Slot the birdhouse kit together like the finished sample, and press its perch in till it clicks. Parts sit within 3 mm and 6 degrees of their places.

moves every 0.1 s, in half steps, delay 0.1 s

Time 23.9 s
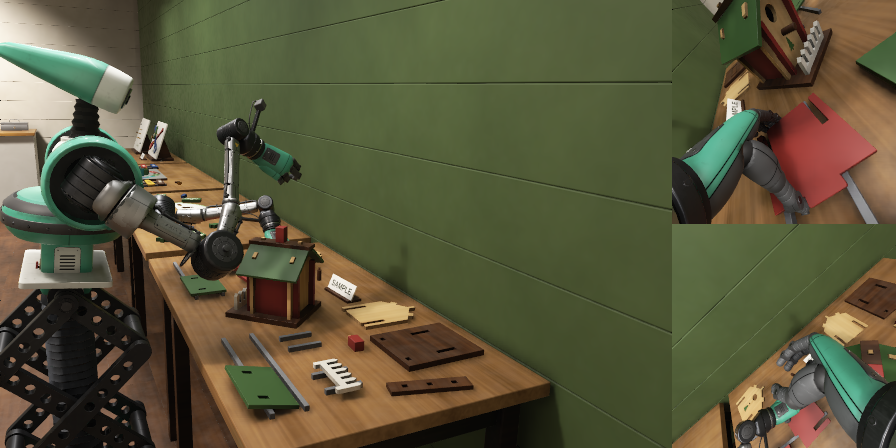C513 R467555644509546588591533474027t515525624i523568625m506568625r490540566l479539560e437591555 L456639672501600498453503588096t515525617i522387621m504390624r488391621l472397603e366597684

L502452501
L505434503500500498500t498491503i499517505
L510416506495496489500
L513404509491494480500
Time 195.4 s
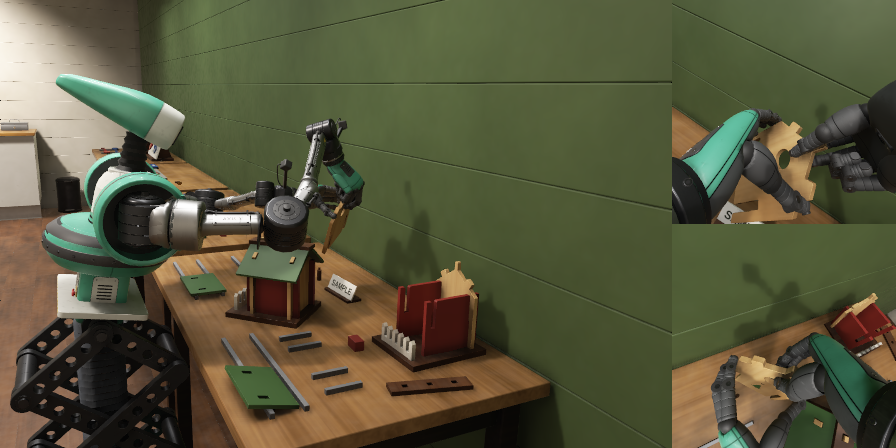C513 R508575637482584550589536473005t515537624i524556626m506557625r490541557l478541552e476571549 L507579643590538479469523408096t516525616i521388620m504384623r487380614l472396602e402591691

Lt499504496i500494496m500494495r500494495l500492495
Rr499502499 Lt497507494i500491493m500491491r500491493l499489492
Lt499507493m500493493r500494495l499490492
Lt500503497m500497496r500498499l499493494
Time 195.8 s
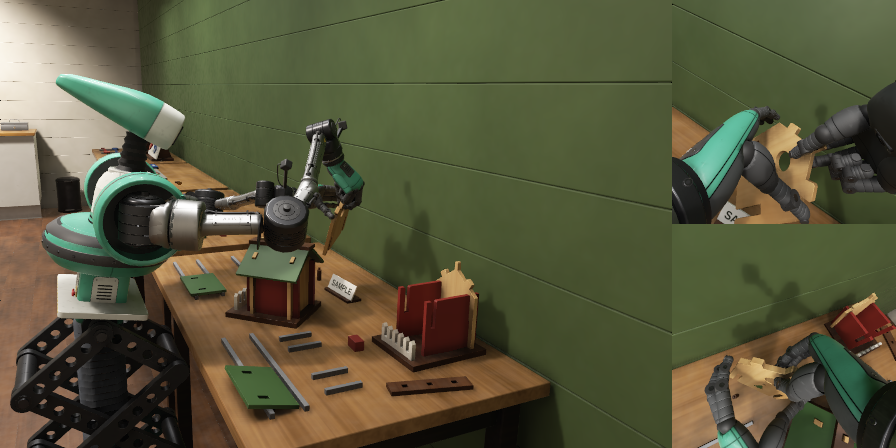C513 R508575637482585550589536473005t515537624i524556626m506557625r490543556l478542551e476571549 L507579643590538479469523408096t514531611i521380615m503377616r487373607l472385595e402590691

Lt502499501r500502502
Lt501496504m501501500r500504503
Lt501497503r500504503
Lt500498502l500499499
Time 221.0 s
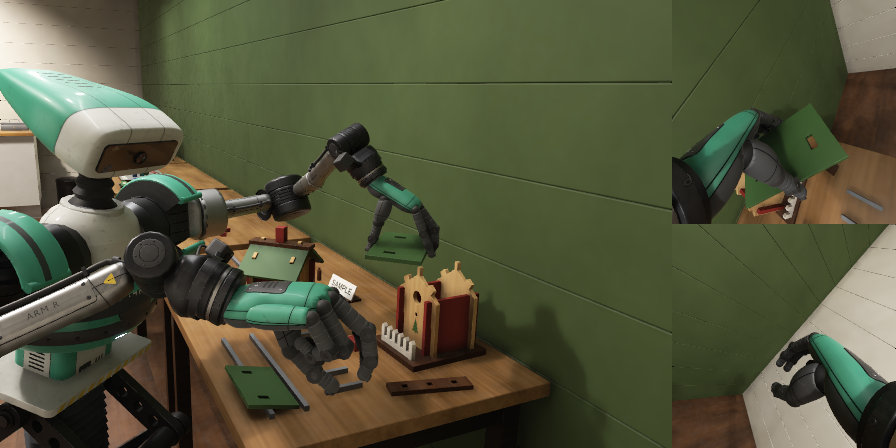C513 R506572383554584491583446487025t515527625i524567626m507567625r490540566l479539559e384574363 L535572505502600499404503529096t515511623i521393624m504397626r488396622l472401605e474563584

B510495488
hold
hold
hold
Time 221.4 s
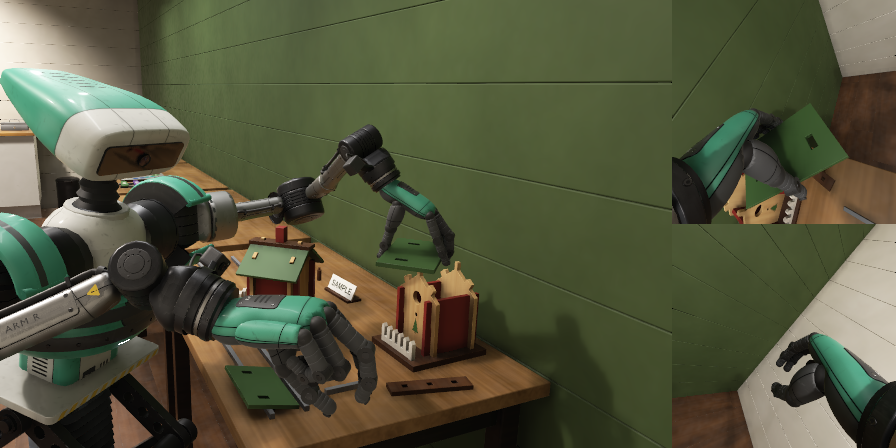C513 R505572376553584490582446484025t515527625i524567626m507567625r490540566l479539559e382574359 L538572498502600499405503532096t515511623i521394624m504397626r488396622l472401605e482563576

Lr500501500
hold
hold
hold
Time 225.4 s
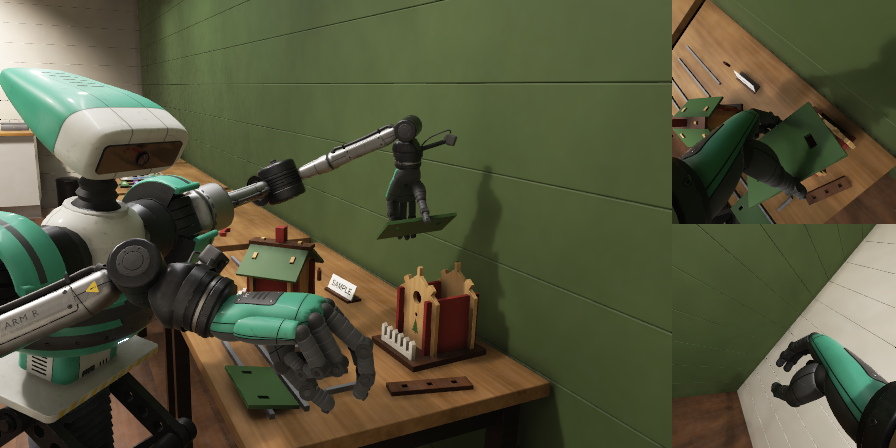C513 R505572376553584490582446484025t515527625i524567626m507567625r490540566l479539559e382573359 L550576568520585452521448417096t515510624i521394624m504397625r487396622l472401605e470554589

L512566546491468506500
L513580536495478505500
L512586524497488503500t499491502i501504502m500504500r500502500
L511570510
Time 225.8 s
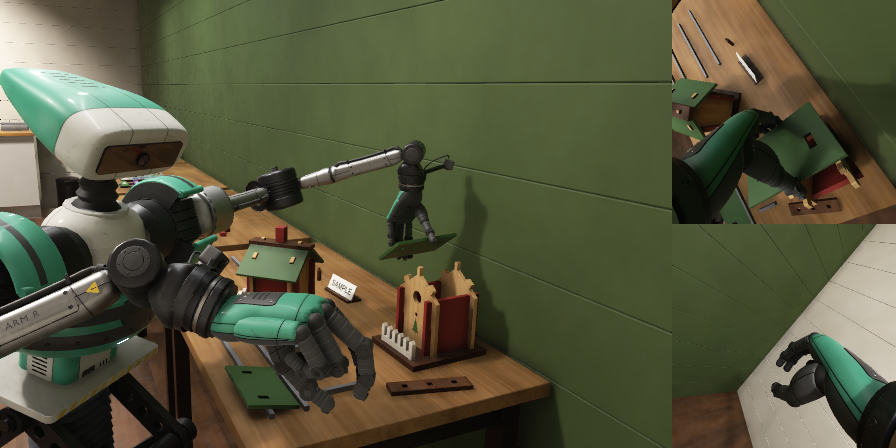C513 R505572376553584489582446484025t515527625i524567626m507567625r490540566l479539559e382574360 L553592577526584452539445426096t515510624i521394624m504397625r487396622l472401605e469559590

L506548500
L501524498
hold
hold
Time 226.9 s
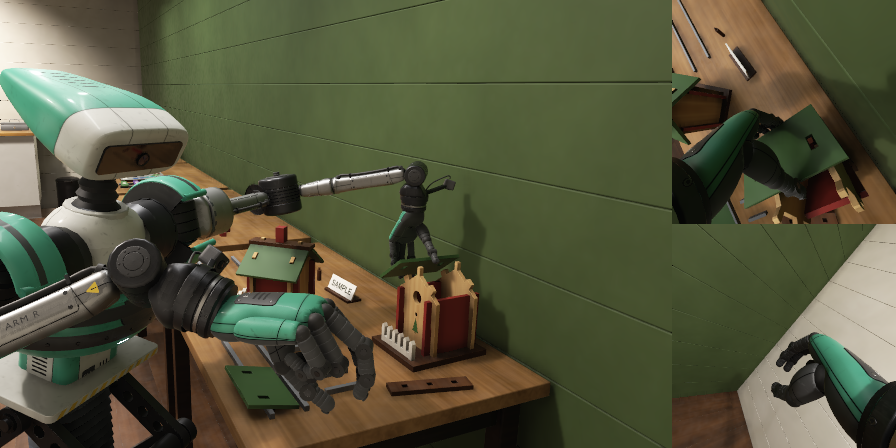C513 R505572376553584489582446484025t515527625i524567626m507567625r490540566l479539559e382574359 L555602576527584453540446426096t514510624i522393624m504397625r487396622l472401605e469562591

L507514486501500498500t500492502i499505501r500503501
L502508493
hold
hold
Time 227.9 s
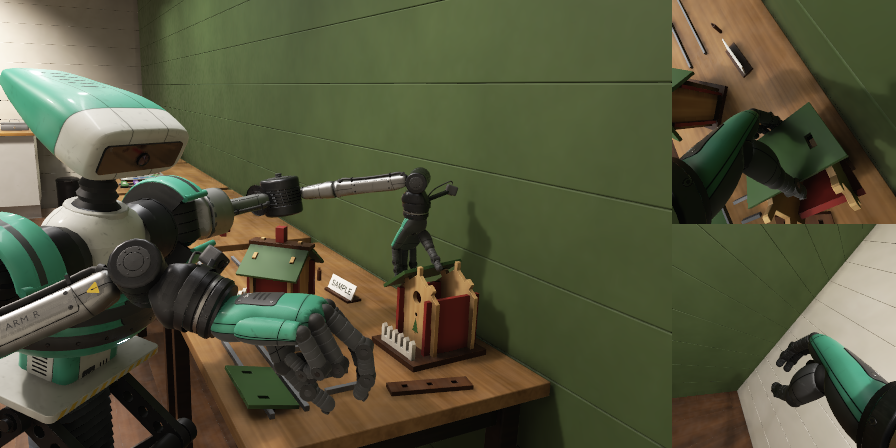C513 R505572376553584489582446484025t515527625i524567626m507567625r490540566l479539559e382574360 L556605574528584454540446426096t515510624i521395624m504397625r487396622l472401605e469563590

L502494501499504504500
L500498502499504504500
L500502500499504502500
L501504498
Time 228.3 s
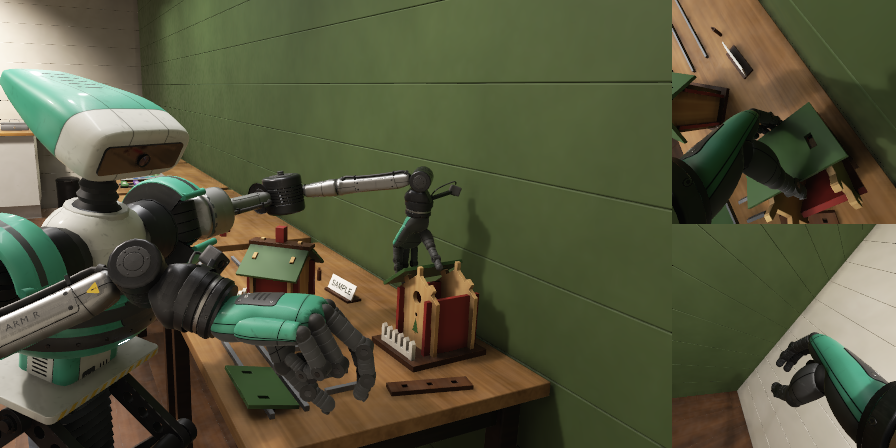C513 R505572376553584489582446484025t515527625i524567626m507567625r490540566l479539559e382574359 L556604574524585452539447425096t515510624i521395624m504397625r487397622l472401605e471562589

L501504496500500500500
L501504496
hold
hold
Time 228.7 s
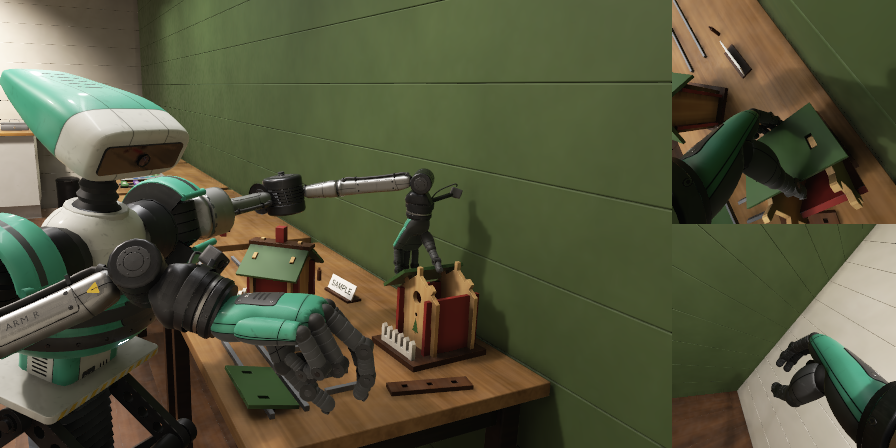C513 R505572376553584489582446484025t515527625i524567626m507567625r490540566l479539559e382574359 L556605573523585452539447425096t515510624i521395624m504397625r487396622l472401605e471562589

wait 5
L503506495
L504514491
hold
L501504498
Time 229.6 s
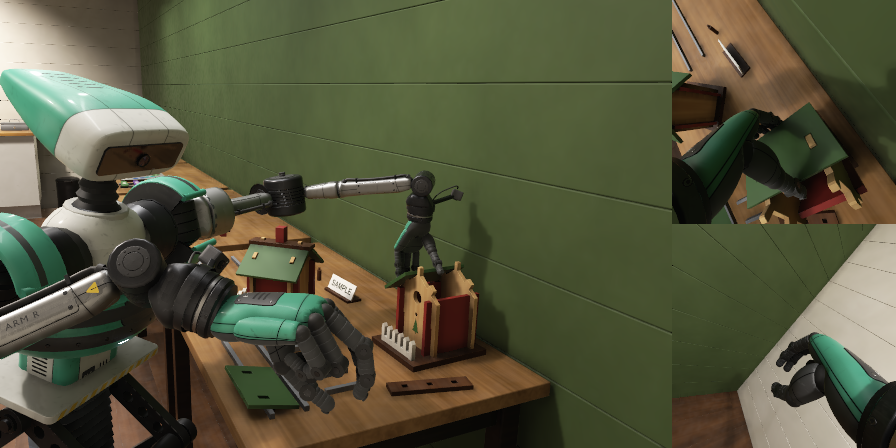C513 R505572376553584489582446484025t515527625i524567626m507567625r490540566l479539559e382574359 L557607572523585452539447425096t515510624i521395624m504397625r487396622l472401605e472562588

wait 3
L500500500
hold
hold
Lt500496501i500502501m500502500r500501500
Lt499500500i500501500m500501500r501500500
Lt500501500i500499499m500499500r500499500l500499500
Lt500501500i500498499m500498500r500498500l500498499
Lt500501500i500497499m500497500r500497500
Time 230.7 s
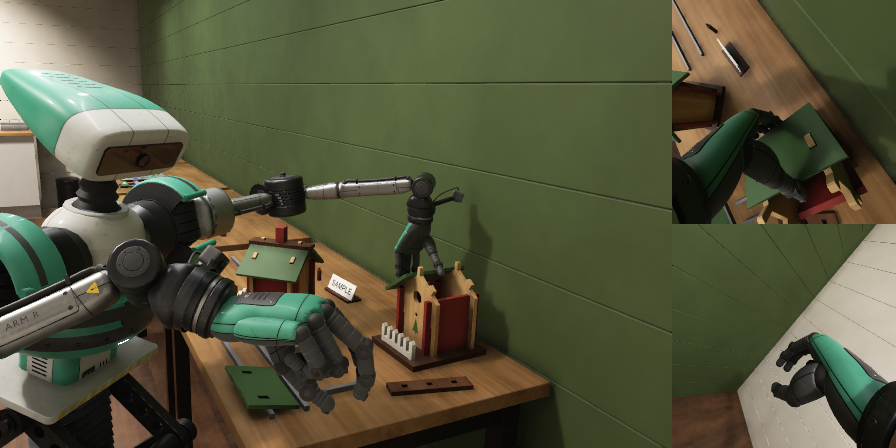C513 R505572376553584489582446484025t515527625i524567626m507567625r490540566l479539559e382574359 L557607572523585452539447425096t515513623i521394623m504396625r488395622l472401605e472562588

Lt500502500i500497499m500497500r500497499l500497498
Lt500508496i500494496m500494497r500495497l500493496
Lt500506497i500495497
Lt500503498i500497498m500496498r500496498l500494496
Li500501501l500496497
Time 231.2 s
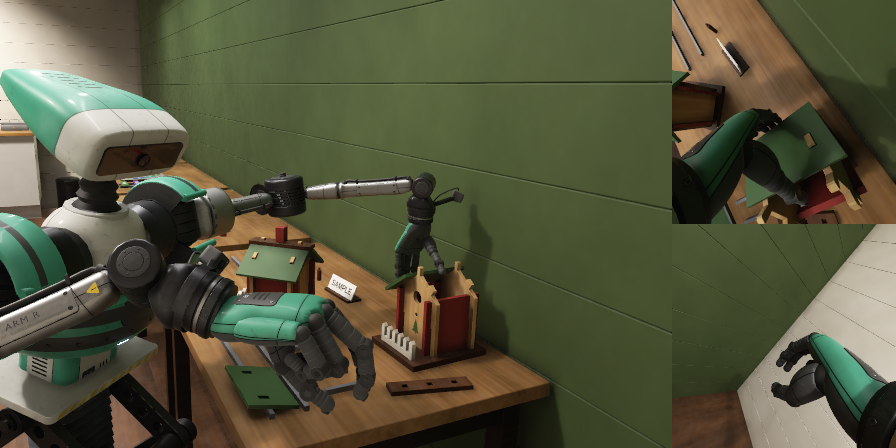C513 R505572376553584489582446484025t515527625i524567626m507567625r490540566l479539559e382574359 L557607572523585452539447425096t515518620i521388620m504390623r487390619l472395602e472562588

Li500503502l500497498
Ll500498498
Li500501501l499497498
hold
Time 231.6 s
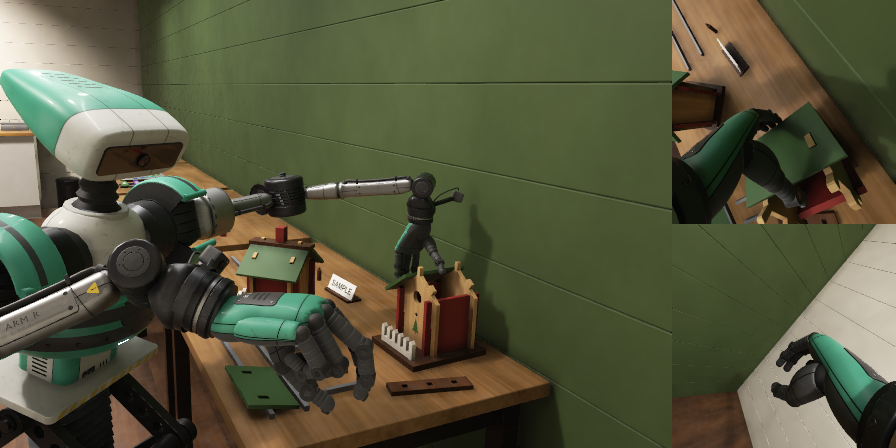C513 R505572376553584489582446484025t515527625i524567626m507567625r490540566l479539559e382574359 L557607572523585452539447425096t515518620i521389621m504388623r487388619l472392600e472562588

L497492505
L491476515
L488454511500502500500
L487432497503506497500
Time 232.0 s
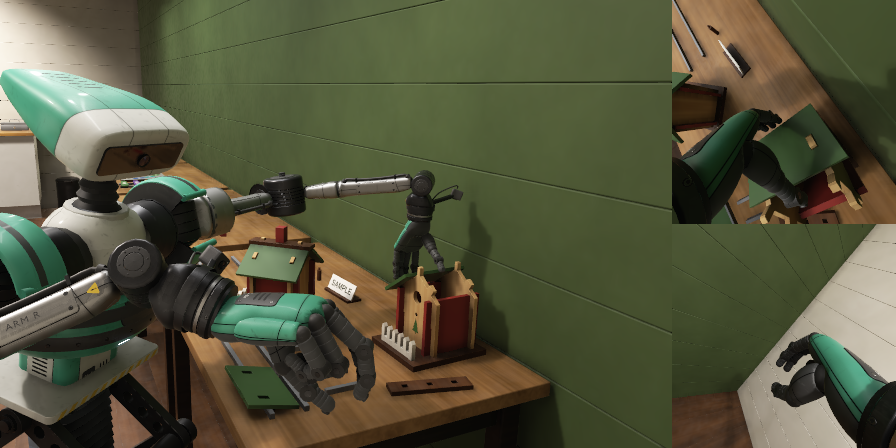C513 R505572376553584490582446484025t515527625i524567626m507567625r490540566l479539559e382574359 L556605573523585452539447425096t515518620i521389622m504388623r487388619l472391599e471562589

L488428478506514492500
L489442466512522489500
L494460462513528486500
L495470464515530486500
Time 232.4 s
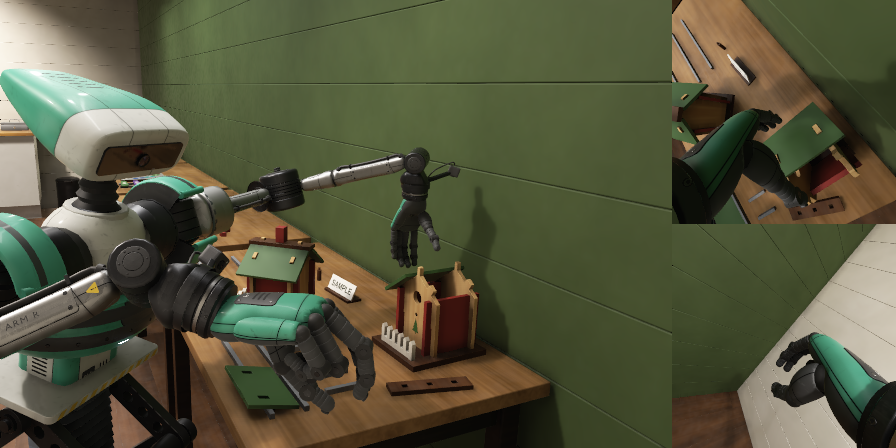C513 R505572376553584489582446484025t515527625i524567626m507567625r490540566l479539559e382574359 L554592570523586454528449419096t515518620i521389622m504388623r487388619l472391599e470559590

L495476464515532486500
L497478464515532486500
L497480466513530486500
L495482466513530486500
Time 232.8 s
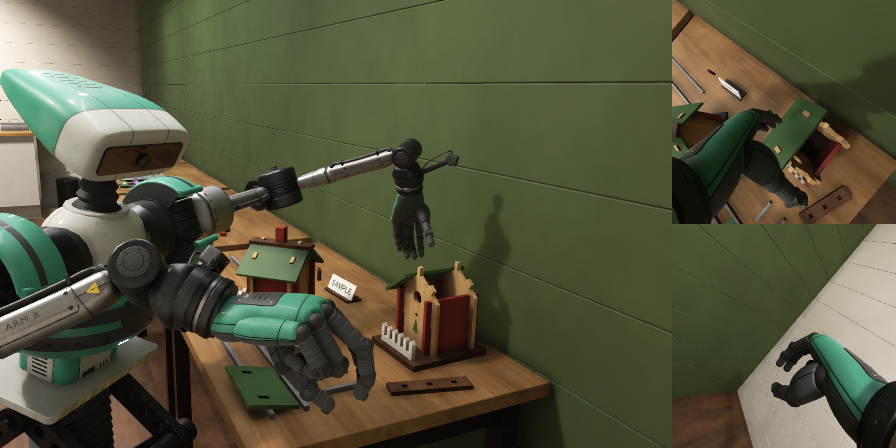C513 R505572376553584489582446484025t515527625i524567626m507567625r490540566l479539559e383574359 L553586562522588459503457410096t515518620i521389622m504388623r487388619l472391599e468559591

L495484466514530484500
L496484468514530484500
L496484468513532486500e491496504
L498486468513532486500e493494504
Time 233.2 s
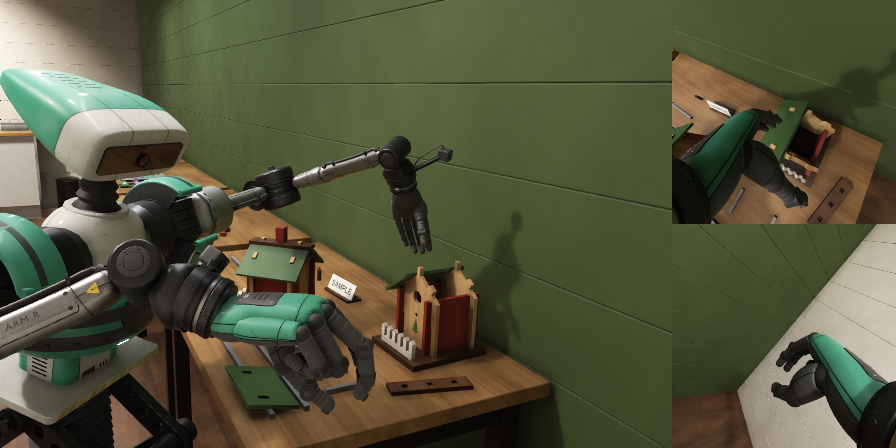C513 R505572376553584490582446484025t515527625i524567626m507567625r490540566l479539559e383574359 L552582555523590463478468408096t515518620i521389622m504388623r487388619l472391599e467559592

L498488468514530484500
L496490468515530486500
L496488468515530486500
L496488468512530484500
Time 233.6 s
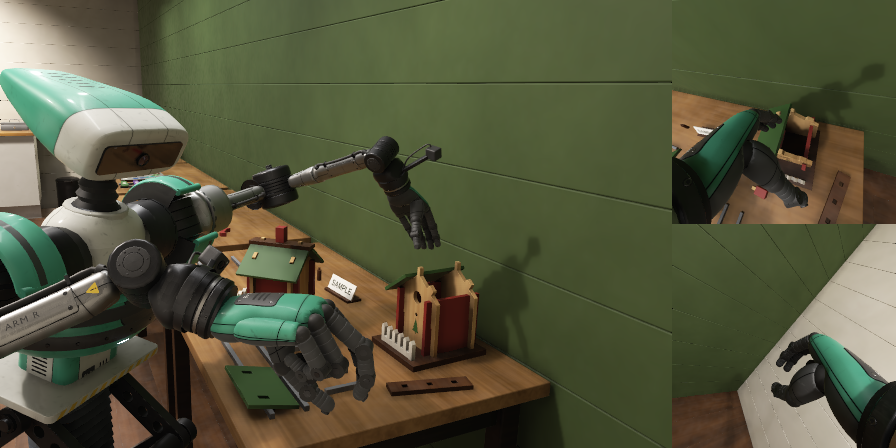C513 R505572376553584490582446484025t515527625i524567626m507567625r490540566l479539559e382574360 L552580548525591468454482413096t515518620i521389622m504388623r487388619l472391599e465558593

L496488468512530484500
L496490470515532486500
L496492470515532486500
L496492470512530484500
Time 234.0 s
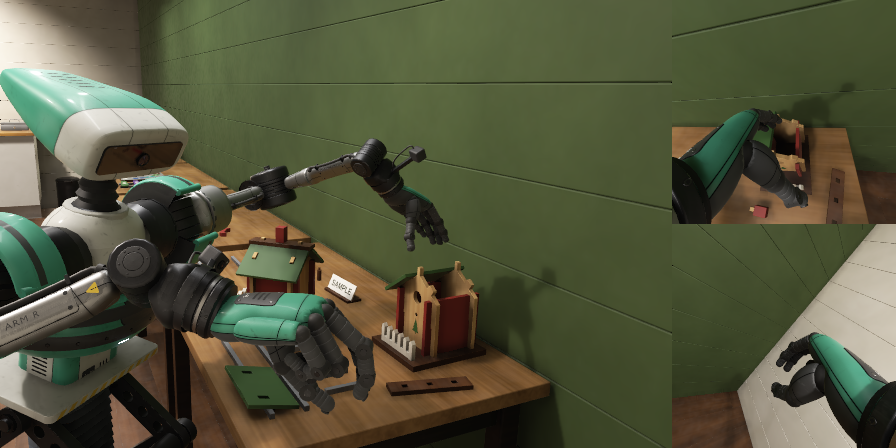C513 R505572376553584489582446484025t515527625i524567626m507567625r490540566l479539559e382574360 L551577541528592472434497425096t515518620i521389622m504388623r487388619l472391599e464559595

L496490470512530484500
L496490470515530486500
L496492470515530486500
L496492468512530484500
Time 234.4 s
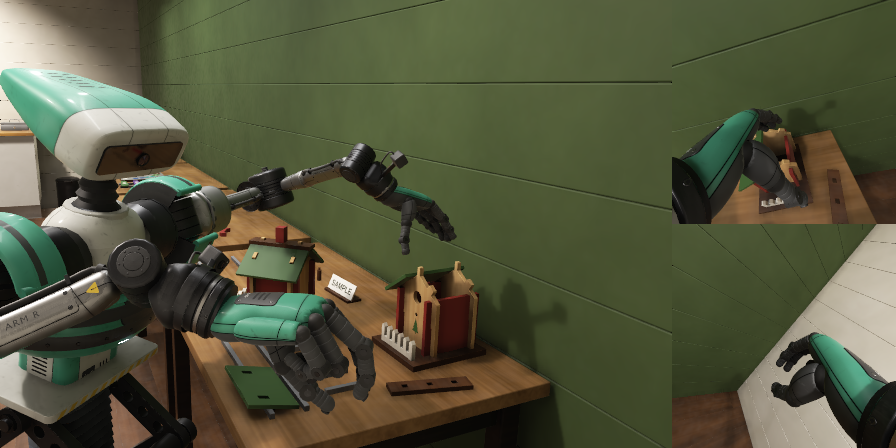C513 R505572376553584489582446484025t515527625i524567626m507567625r490540566l479539559e382574359 L551576535532591475419512443096t515518620i521389622m504388623r487388619l472391599e463560596

L498492469512530484500
L496492470515532486500
L496494470515532486500
L496494470512530484500
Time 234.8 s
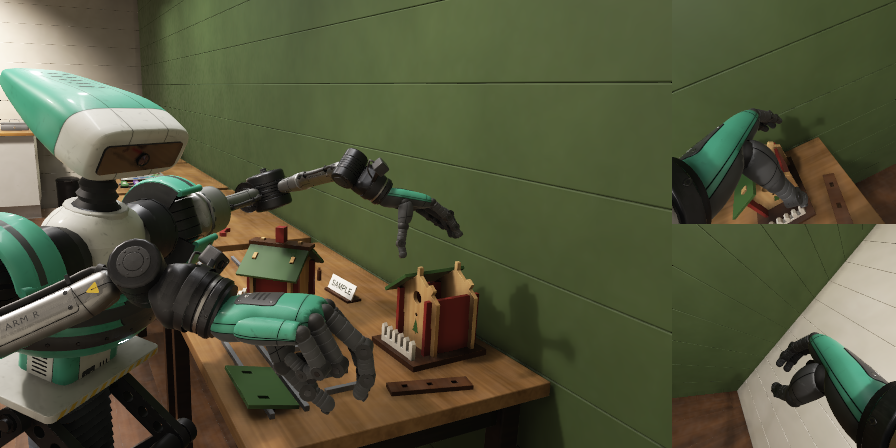C513 R505572376553584489582446484025t515527625i524567626m507567625r490540566l479539559e382574359 L551574528536590477410527465096t515518620i521389622m504388623r487388619l472391599e461561597

L496494470512530484500
L497494472514530484500
L497494472515530486500
L496496470513532486500
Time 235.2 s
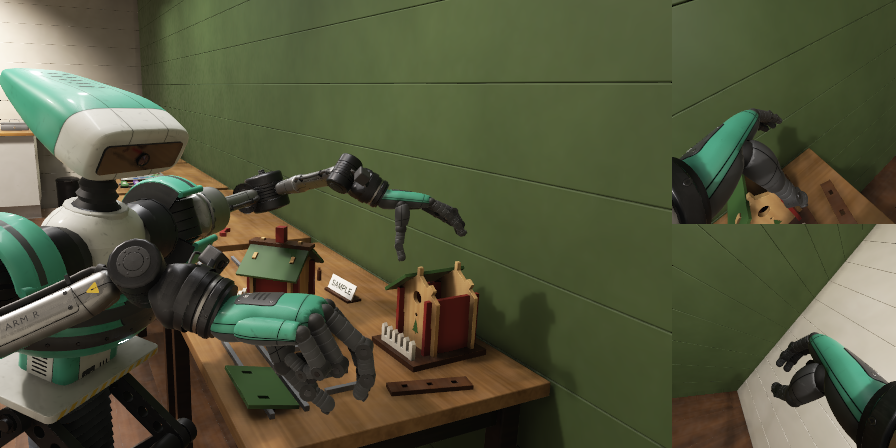C513 R505572376553584490582446484025t515527625i524567626m507567625r490540566l479539559e382574359 L550573521541588478409540490096t515518620i521389622m504388623r487388619l472391599e460562598

L496496470512532484500
L497496472514530484500
L497496474513530486500e499494502
L497498474513528486500
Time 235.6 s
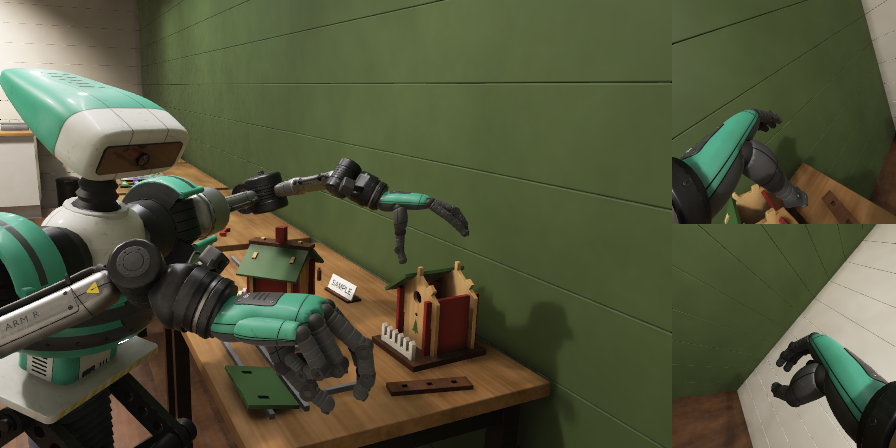C513 R505572376553584489582446484025t515527625i524567626m507567625r490540566l479539559e382574359 L550572515546586477415549516096t515518620i521389622m504388623r487388619l472391599e459563599

L498500478511524487500
L497506482508518492500
L499502490503512495500
L499500496501506498500
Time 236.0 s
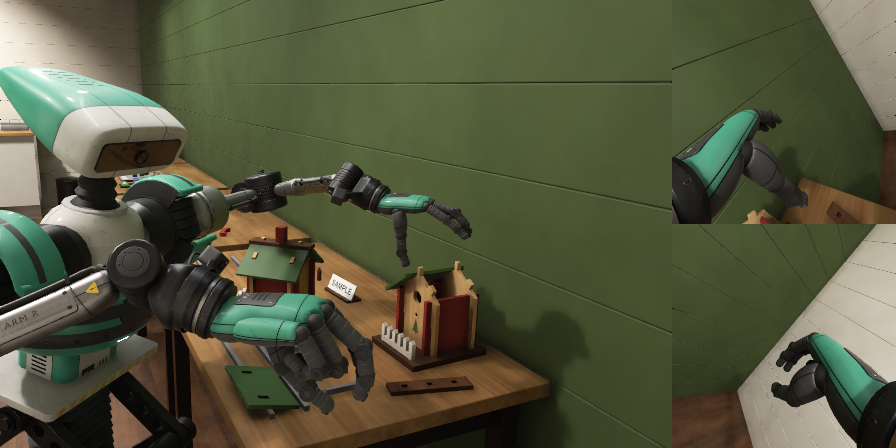C513 R505572376553584489582446484025t515527625i524567626m507567625r490540566l479539559e382573360 L549572510549584476424554535096t515518620i521389622m504388623r487388619l472391599e459562599

L500500500
hold
hold
R500500500 B498502500
B493507499
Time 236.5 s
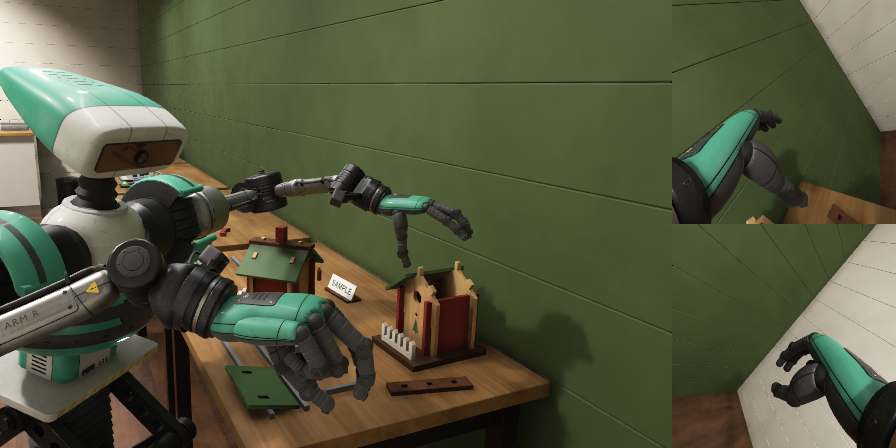C513 R505572376553584489582446484025t515527625i524567626m507567625r490540566l479539559e382573360 L550572509549584476425555538096t515518620i521389622m504388623r487388619l472391599e459562599

B486514499
B479521499
B473527498
L496498507 B468532497
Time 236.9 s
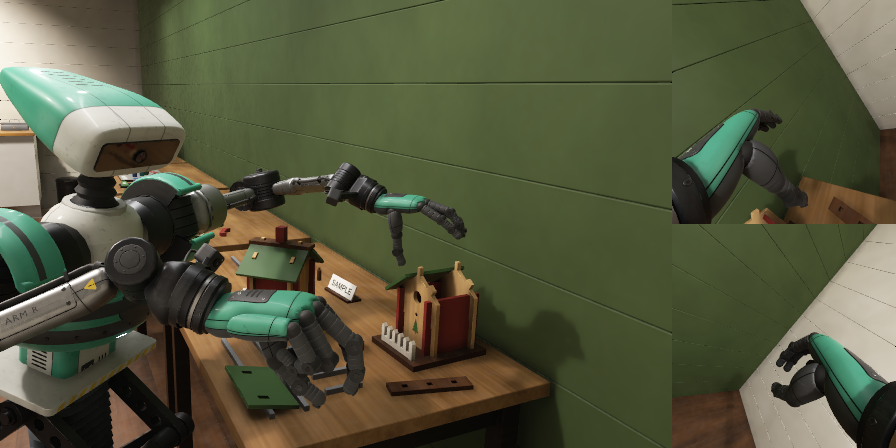C513 R502573382553584490582446484025t515527625i524567626m507567625r490540566l479539559e378573366 L547572515549584476425554538096t515518620i521389622m504388623r487388619l472391599e456562605

B465536498
B464537498
B465536497
B466534497
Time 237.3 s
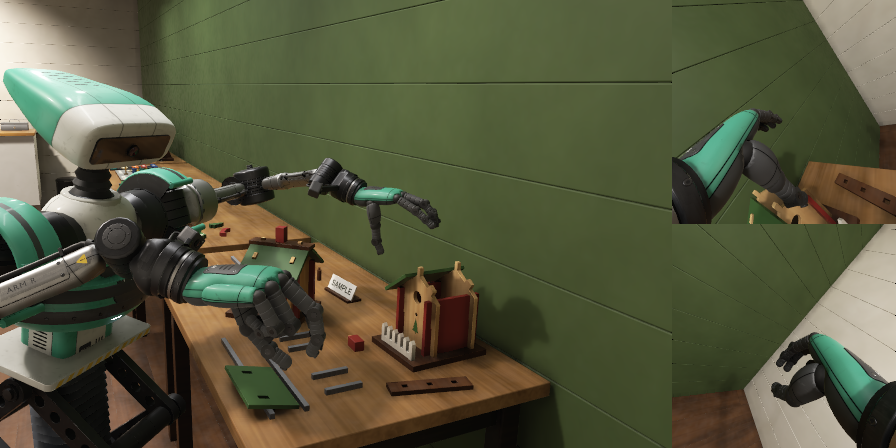C513 R491572401553584489582446484025t515527625i524567626m507567625r490540566l479539559e368573385 L537572534549584475425555538096t515518620i521389622m504388623r487388619l472391599e448562624

B470530498
B475525499
B481519499
B487513499
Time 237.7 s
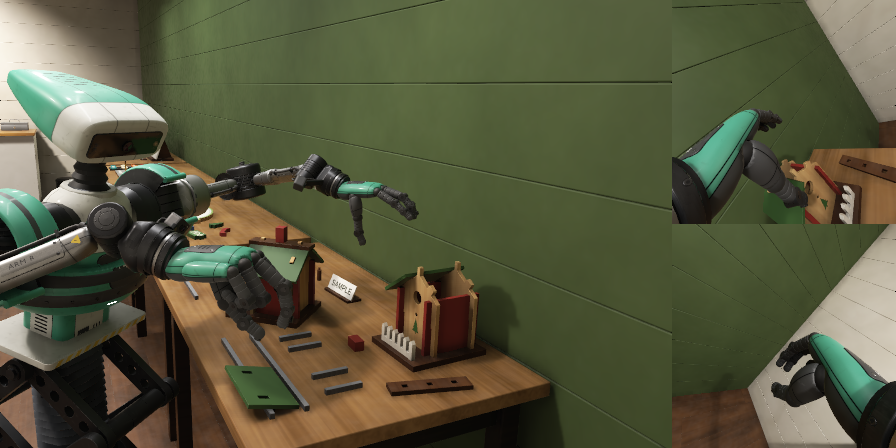C513 R482571417553584488582445483025t515527625i524567626m507567625r490540566l479539559e359573402 L529572550549584475426555538096t515518620i521389622m504388623r487388619l472391599e440562640

hold
hold
hold
hold
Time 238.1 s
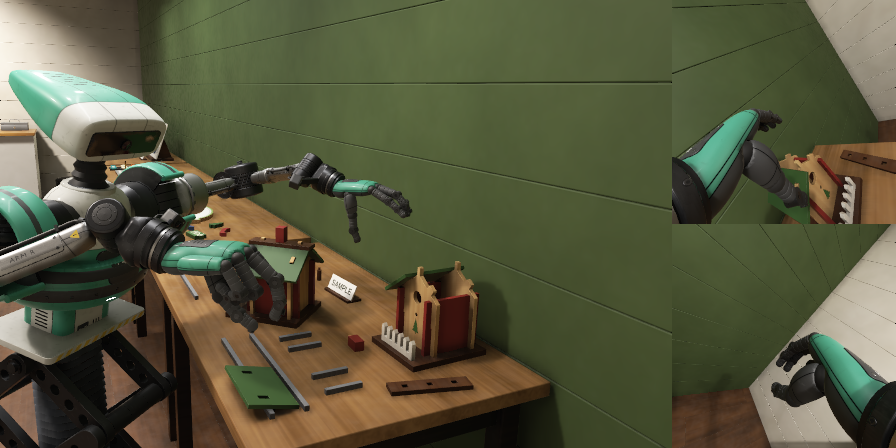C513 R480572421553584488582445483025t515527625i524567626m507567625r490540566l479539559e357573407 L527572554549584475426555539096t515518620i521389622m504388623r487388619l472391599e438562644

hold
hold
R497510521499496502500t500495500i500504500m500505500
R494526541500492506500t500490500i500510500m500510500
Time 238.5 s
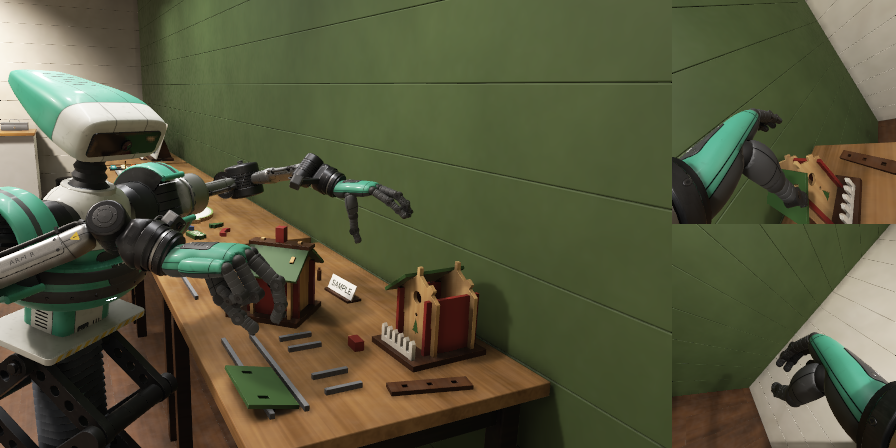C513 R480572421553584489582445483025t515527625i524567626m507567625r490540566l479539559e357573406 L527572553548584475426555539096t515518620i521389622m504388623r487388619l472391599e438562644

R491538562499488513500t500485500i500515500m500515500
R489546577498482517500t500483500i500517500m500517500
R488550588499480519500t500482500i500518500m500518500
R488552590499478519500t500482500i500518500m500518500
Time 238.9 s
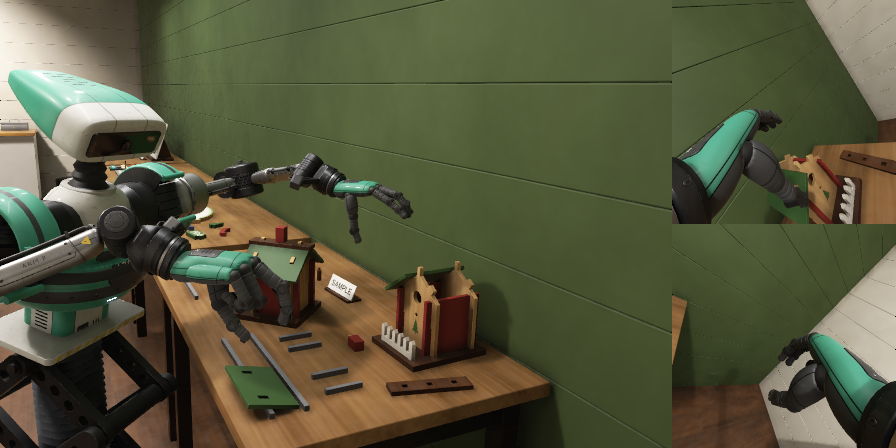C513 R478580433547588492587452491053t515513625i524581626m507581625r490540566l479539559e359575407 L527572553548584475426555539096t515518620i521389622m504388623r487388619l472391599e438562644

R488552590499478519500t500482499i500514500m500518500
R488554588497478521500t500486498i500510499m500513500
R488554588497478521500i500507498
R490554587499478519500t500497499e546520511
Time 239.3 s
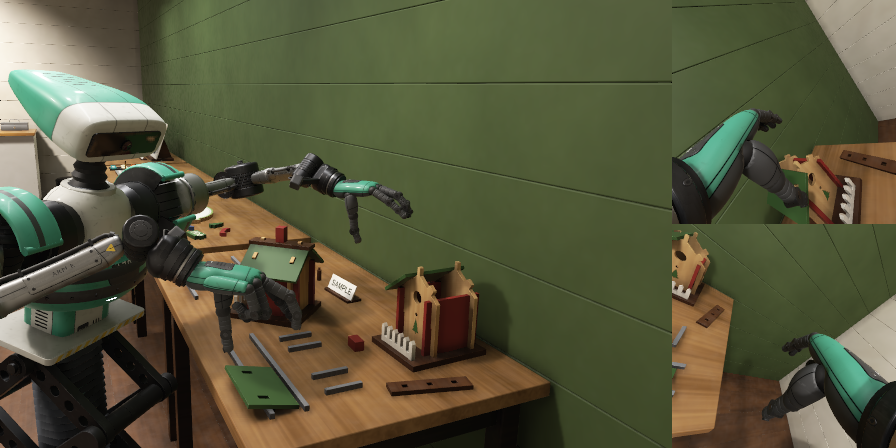C513 R475591453535594497594466506096t515491624i524602626m507603626r490540566l479539559e367579407 L527572553548584475426555539096t515518620i521389622m504388623r487388619l472391599e438562644

R490554587499478519500e549520512
R487554586499478519500
R487556586499480519500
R490556587499480519500
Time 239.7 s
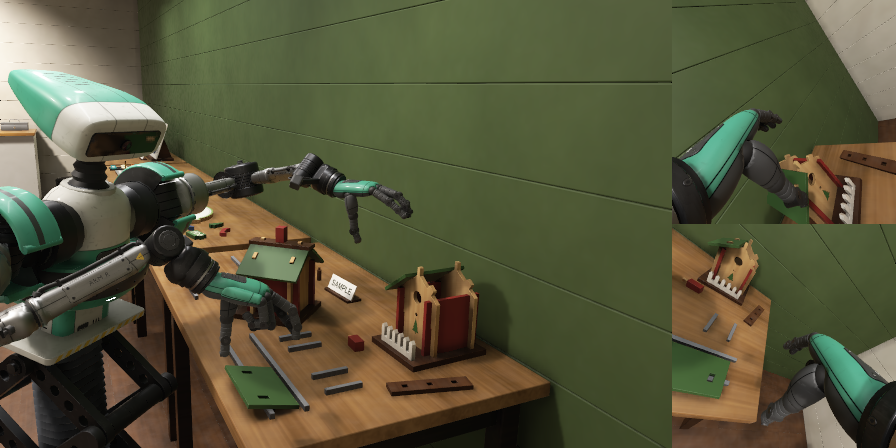C513 R471603472521598500595480523096t515488623i524606624m507606626r490540566l479539559e377584410 L527572553548584475426555539096t515518620i521389622m504388623r487388619l472391599e438562644

R489558585498480517500
R489560584498482517500
R489560579498484515500
R491558570499486513500
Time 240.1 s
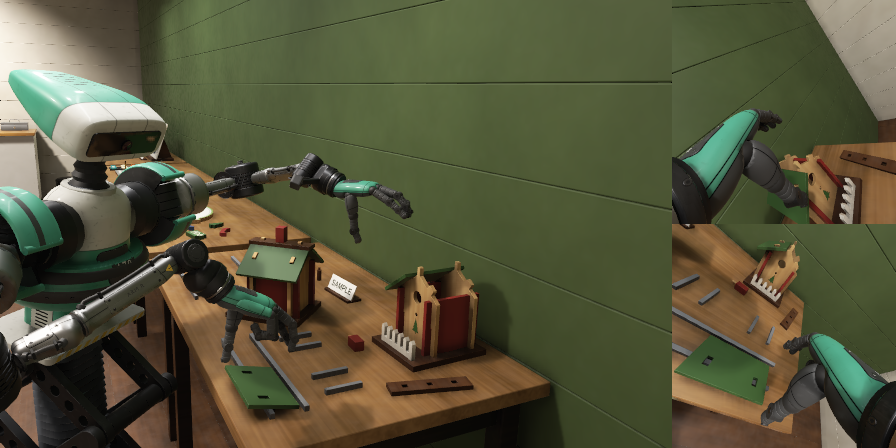C513 R468616491507600501593493536096t515488623i524606624m507606626r490540566l479539559e390591417 L527572553548584475426555539096t515518620i521389622m504388623r487388619l472391599e438562644

R493550551500490508500
R495538530e509512512
R497520513e503504503
hold
